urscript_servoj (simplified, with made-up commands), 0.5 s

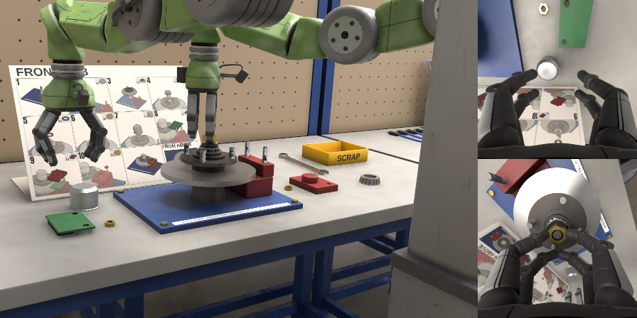R joints -26 11 52 41 132 131 12, 537 20 150, 0 0 -100, -83 56 0, 21, tips 18 -18 146, 18 19 146, -18 6 142, -18 -6 142. L joints 7 22 46 24 37 -113 -61, 616 266 110, -1 -1 -100, 1 100 -1, 62, tips 19 39 147, 18 -39 146, -18 -39 146, -18 39 147. Torso joints 848. Base. Camera -394 571 364, 80 -55 -24, -56 -83 5
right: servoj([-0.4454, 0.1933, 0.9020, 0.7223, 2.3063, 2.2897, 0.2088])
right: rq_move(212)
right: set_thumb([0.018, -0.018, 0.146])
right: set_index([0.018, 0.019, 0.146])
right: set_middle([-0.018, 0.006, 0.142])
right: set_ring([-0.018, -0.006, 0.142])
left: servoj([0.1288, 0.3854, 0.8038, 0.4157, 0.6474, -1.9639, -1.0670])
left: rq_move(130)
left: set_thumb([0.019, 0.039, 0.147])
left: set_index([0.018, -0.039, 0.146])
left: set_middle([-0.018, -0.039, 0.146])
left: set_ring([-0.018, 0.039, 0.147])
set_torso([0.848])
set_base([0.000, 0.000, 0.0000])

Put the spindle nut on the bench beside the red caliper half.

right: servoj([-0.4470, 0.1779, 1.0163, 0.6794, 2.2347, 2.3932, 0.0430])
right: rq_move(243)
right: set_thumb([0.018, 0.000, 0.139])
right: set_index([0.018, -0.006, 0.135])
right: set_middle([-0.018, -0.007, 0.136])
right: set_ring([-0.018, 0.007, 0.136])
left: set_ring([-0.018, 0.039, 0.146])
set_base([0.000, 0.000, 0.0002])
